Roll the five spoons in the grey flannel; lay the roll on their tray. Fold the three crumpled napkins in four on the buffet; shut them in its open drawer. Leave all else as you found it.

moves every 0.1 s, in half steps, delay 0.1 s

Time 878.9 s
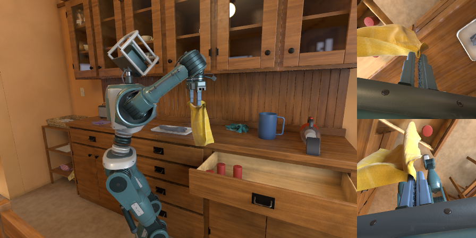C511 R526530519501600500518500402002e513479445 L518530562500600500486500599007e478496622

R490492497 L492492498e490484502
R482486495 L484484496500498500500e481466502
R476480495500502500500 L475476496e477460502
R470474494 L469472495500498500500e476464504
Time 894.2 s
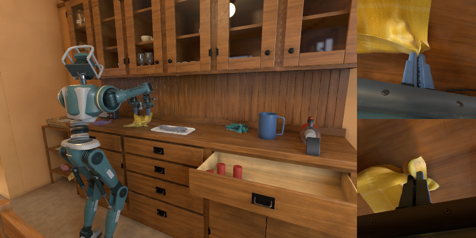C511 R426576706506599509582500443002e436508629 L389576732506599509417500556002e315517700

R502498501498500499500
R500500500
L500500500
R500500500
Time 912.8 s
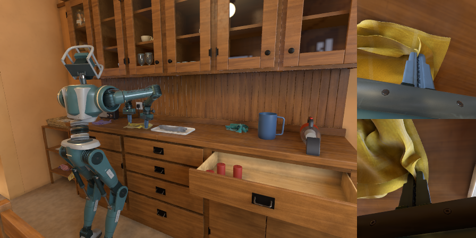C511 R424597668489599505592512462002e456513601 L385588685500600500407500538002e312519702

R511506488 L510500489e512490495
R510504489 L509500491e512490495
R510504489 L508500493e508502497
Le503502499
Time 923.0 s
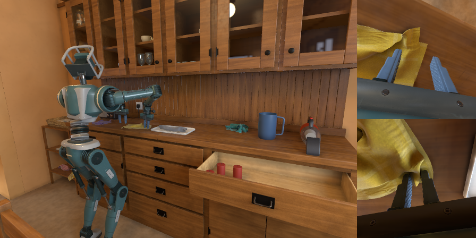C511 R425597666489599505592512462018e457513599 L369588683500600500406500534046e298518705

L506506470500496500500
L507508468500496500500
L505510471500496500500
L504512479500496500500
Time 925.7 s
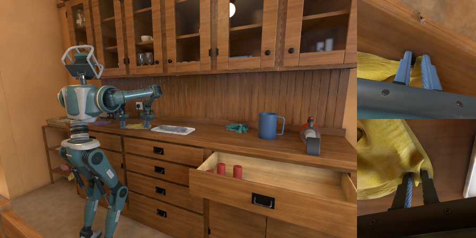C511 R425597666489599505592512462018e457513599 L370597673499600500405499530018e305522704

hold
L500502500
hold
L500504500500500500496
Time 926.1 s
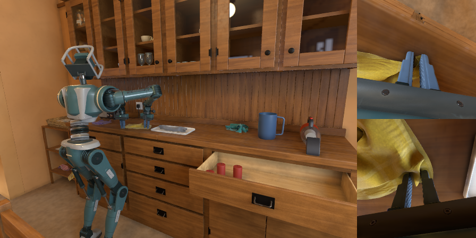C511 R425597666489599505592512462017e457513599 L370597673500600500405500530012e305522704

hold
L500504500500500500503
hold
L500502500500500500497
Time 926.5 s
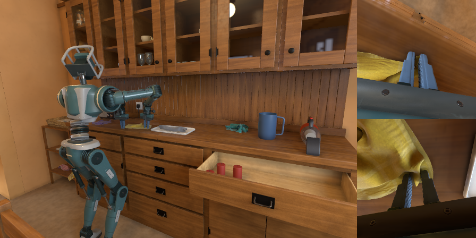C511 R425597666489599505592512462017e457513599 L370597673500600500404500530009e305522704

hold
L500504500
L500504500500500500497
hold
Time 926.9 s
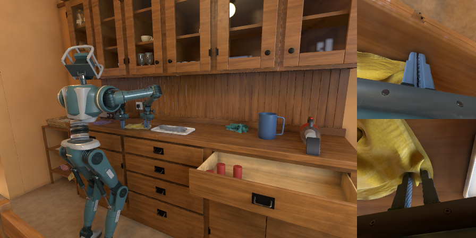C511 R425597666489599505592512462018e457513599 L370597673500600500404500530002e305522704

hold
L500502500500500500504
hold
L500504500
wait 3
R501504498500500500494
R504502497
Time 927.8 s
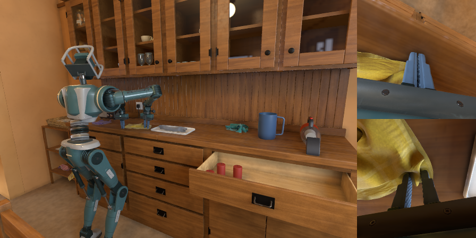C511 R425597666489599505592512462017e457513599 L370597673500600501404500530002e305522704

R505502498500500500496
R505502498
R506502496500500500497
R508502497
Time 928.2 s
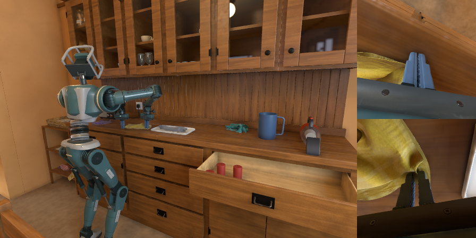C511 R425597666489599505592512462005e457513599 L371597673501600501405500530002e305522704

R511504496498500499497 L497504501499500502500
hold
hold
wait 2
R508500497497500496504 L495498502
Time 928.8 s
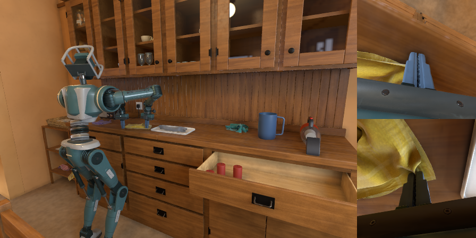C511 R426596666488599505592513463002e457513598 L371597673501600500405501530002e305523704

R508496497498498495500 L496492504500496504500
R508488502497496492500 L495484506
R507482504497494492500 L496478507500496504500
R508474506497494492500 L498472513
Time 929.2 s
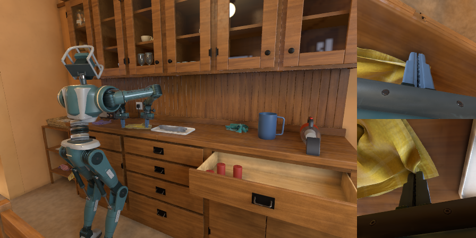C511 R426595666490599504593511465002e457512598 L371595674500600500404500529002e305522704

R509466509496496491500 L499466520
R510462512496496489500 L500462522501496503500
R509460513496494489500e488468514 L501462525
R512460517497494492500e488472514 L504462529
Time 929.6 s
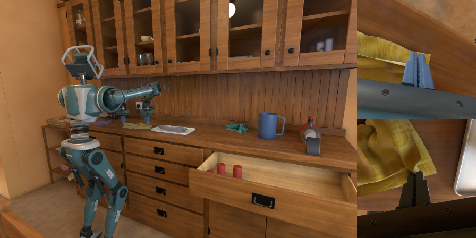C511 R426588668494600501595506468002e456509601 L372587677500600500404500527002e304518704

R512462520499496493500 L506462532
R513462522499496493500 L506462537
R516462526 L507462539
R515462528498498495500 L508462542
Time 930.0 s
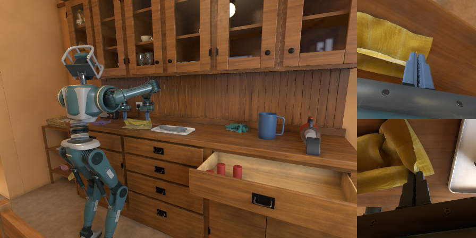C511 R428579673498600501596502471002e453504604 L375579684500600500404500527002e303515704

R515464528498498495500 L510464543
R518468531498498495500 L509468545e506480496
R519472534 L510472547
R518478536499502497500 L511478550499502502500
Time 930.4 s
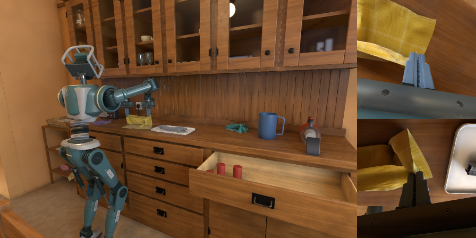C511 R430572679499600500596501473002e451502608 L378572693499600500404499527002e304511704

R519482539499506497500 L511484555500504500500
R520486541499506497500 L512486555502506501500
R520486541499506497500 L512484555
R520486539500506496500 L512486553501504503500
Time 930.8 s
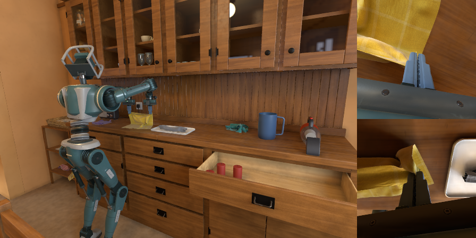C511 R433568688499600500595501469002e447502614 L381568704500600499405500531002e306511703

R519488539500504496500 L512488553502504501500
R519498539500504496500 L512498553504504502500
R520508537502504496500 L511508550504504502500
R520512535504504497500 L510512547504502500500
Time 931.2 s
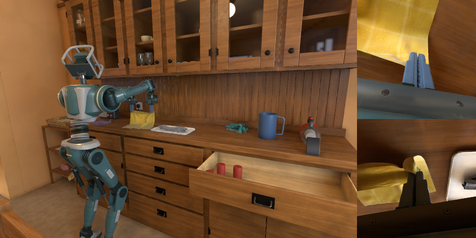C511 R436567697500600500594500466002e442503621 L385567714499600500406500534002e310511702

R519512534504504497500 L510512547504502500500e520500492
R519514534502504496500 L511514546504502500500
R520514535502504496500 L510512547504502500500
R519514534502504496500 L509514545504502500500
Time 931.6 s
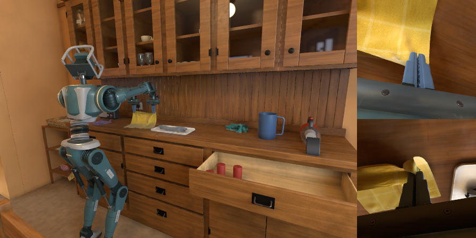C511 R439570704501600502593500464002e437507627 L388570723501600502407500536002e315513700

R516510530503504495500 L508512542504502500500
R514508521 L504508531
R512506513 L501504521504500502500
R509502504501500498500 L498502513
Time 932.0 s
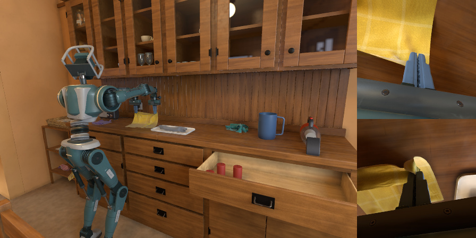C511 R441572710502600504592499462002e431511633 L390572730501600503407500538002e320515698

L496500509
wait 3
R508500497
R508502497 L495502502
R506504496498500499500 L495504497
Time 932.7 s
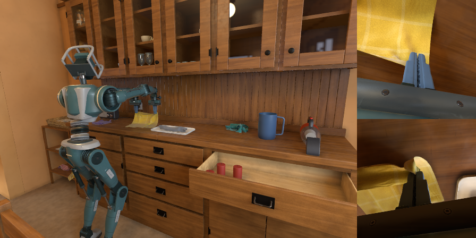C511 R441572711502600505593500462002e430512634 L390572731501600504407499538002e321515697

R504510493496498498500 L491510491499496502500
R500516491496498500500 L488516483497494501500
R499520488494496499500 L488520479495494502500
R497522487493494501500 L490520475495494502500
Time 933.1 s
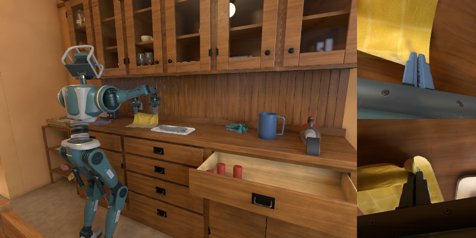C511 R441574710501600503593500463002e430513634 L390575728501600503407500536002e319516698

R496520485 L488520470496494503500
R496516480497496501500 L488516465499494502500
R496512476 L488512461499494502500
R496512473500498500500 L487512460e476496508
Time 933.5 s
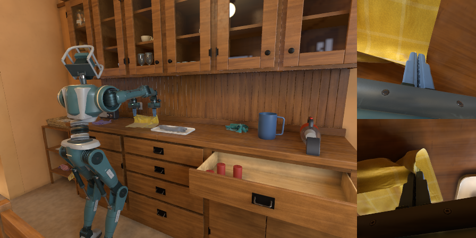C511 R439579707500600500594499467002e432514633 L388579722500600501405500532002e316518700

R496512473501496498500 L488514461500496500500e479494507
R496512473 L489512459500494500500
R496512471498498499500 L490512457
R496510469498498499500 L489512459500496500500
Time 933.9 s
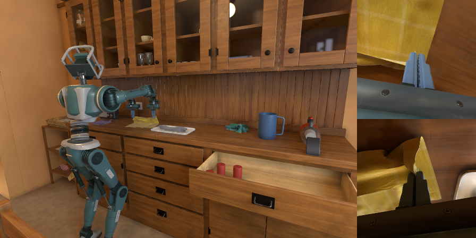C511 R438582701501600500595499469002e438513627 L385581713500600501404500529002e311517702

R494510468500496500500e522486475 L489512459500496500500
R492512467 L488512458
R491512464500498500500 L488512458499496502500
R493512465500496500500 L489512459
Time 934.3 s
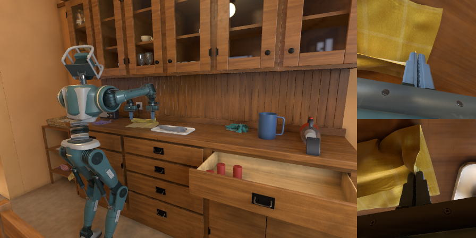C511 R436584694501600500596499471002e443511622 L383584703500600501404500527002e309518703

R494510468 L490512462
R493510470 L490512466500498500500
R494510472 L493512470
R496512473 L492512471
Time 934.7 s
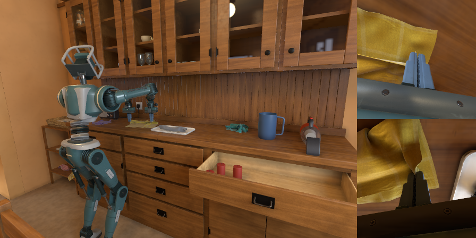C511 R434586687500600500596500473002e447510616 L381587695500600501403499525002e307519703

R495512475 L492512471e500500500
R495510475 L491510473e500496500
R496510478 L494508477
R496508485 L496508482
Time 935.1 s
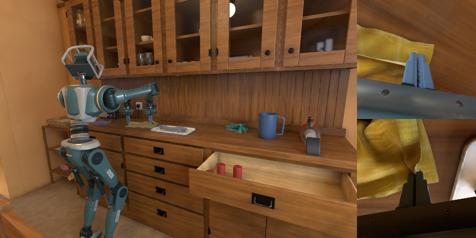C511 R433589682500600500596500473002e450510613 L379589689500600501403499525002e307519703

R500504491 L496506489
hold
R501500498
hold
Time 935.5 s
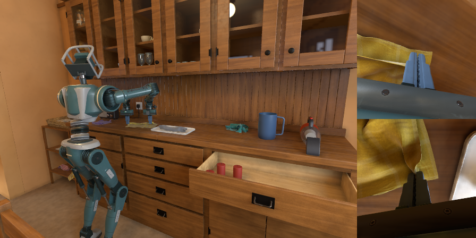C511 R432590679500600500596500473002e451509611 L379590686500600501403500525002e307520703

hold
R501504498 L499502497
R498508495 L501506494
R496512489499498497500 L501512489498500499500
R496514489 L501514485
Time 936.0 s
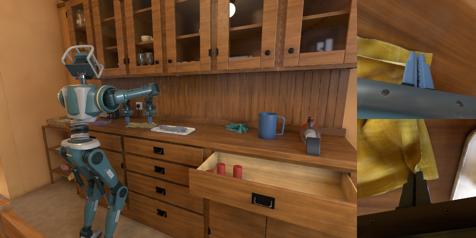C511 R432591679501600500596499473002e451510611 L379591685500600501403500525002e308520703

R496514489 L500514487
R496512491 L501512489
R496510491 L500510491
R496508494 L499508493
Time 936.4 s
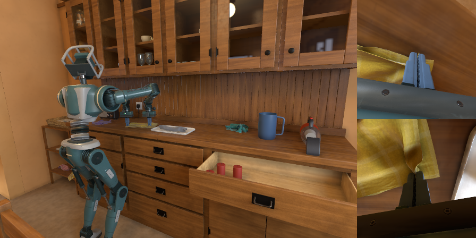C511 R431594676501600500596499473002e451510610 L379594683500600500403500525002e308522703

R499506497
L501502498
hold
hold
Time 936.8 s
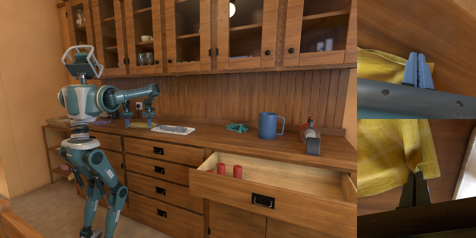C511 R431595676501600500596499473002e452511610 L379595682500600500403500525002e308522703

R503500499499500502510 L497500501500500500510
R503500499499500502517 L495500502500500500517
R505500498 L495500502
R507500499501500498515 L495500502500500500514
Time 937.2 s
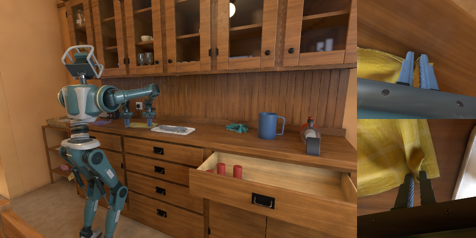C511 R432595676500600499596499473016e452511610 L378595682500600500403500525015e308522703

R508500497 L495500502
R508500497500500500508 L492500503500500500507
R508500497 L492500503
R508500497500500500507 L492500503500500500506
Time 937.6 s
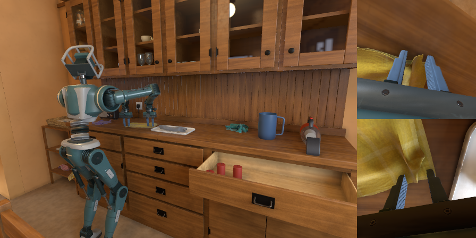C511 R433595675501600499596499473035e452511609 L377595683500600500403500525032e307522703

R508500497 L493500501
R510500498 L493500501
R510500498 L494500504
R507500499 L494500504
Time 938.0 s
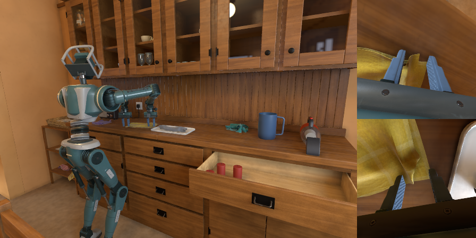C511 R435595675501600500596499473042e453511608 L375595683500600500403500525038e305522704

hold
hold
R501500498
hold
R500498500500498500494 L500498500
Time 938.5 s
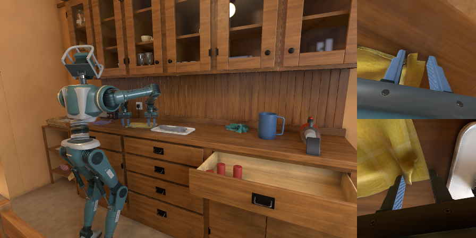C511 R436595674501600499596499473042e453511607 L374595683500600500403500525038e304522704

R499494502500496500500 L500494500
R499488502502494501494 L500488500
R500478500501490503500 L498478499
R501474498499484502500 L498472499
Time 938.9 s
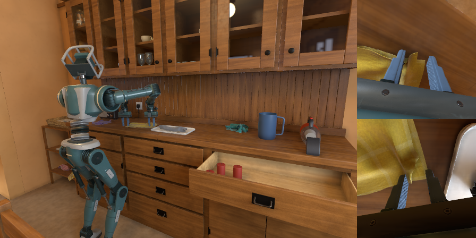C511 R436594675501600500597499476030e453511607 L375594683500600500403500525038e304522704

R500478500500480500500 L500478500
R500486500500474500500 L502486501
R500492500500468500500
R500496500500464500500 L503498499
